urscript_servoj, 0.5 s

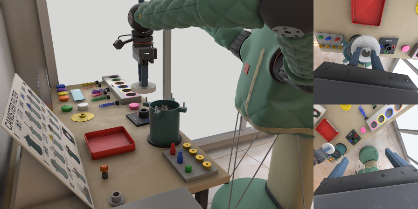R joints 127 41 -88 107 -55 105 -104, 608 -123 458, 0 0 -100, -9 -100 0, 110. L joints 128 48 -114 121 113 -82 77, 627 178 219, 1 -1 -100, 17 -98 1, 31. Torso joints 466. Base. Camera 674 1056 481, -10 -92 -37, -99 11 -1
servoj([2.2183, 0.7079, -1.5419, 1.8626, -0.9618, 1.8317, -1.8098]) # right
rq_move(0) # right
servoj([2.2331, 0.8356, -1.9867, 2.1135, 1.9776, -1.4311, 1.3355]) # left
rq_move(183) # left
set_torso([0.466])
set_base([0.000, 0.000, 0.0000])

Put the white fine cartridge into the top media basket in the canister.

servoj([2.2167, 0.7068, -1.5430, 1.8601, -0.9636, 1.8319, -1.8120]) # right
servoj([2.2302, 0.9381, -2.0091, 2.2886, 1.9247, -1.4105, 1.4137]) # left
rq_move(194) # left
